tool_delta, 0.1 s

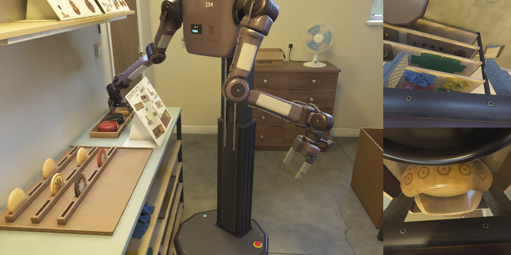R -449 662 1964, 5 81 59, -100 0 7, 96. L 377 625 1128, -45 89 -5, 12 0 -99, 110. Base. Camera 696, -1 37 93, 100 2 0

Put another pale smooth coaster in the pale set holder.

R500500500500500500505 L500500500500500500500 B500500500
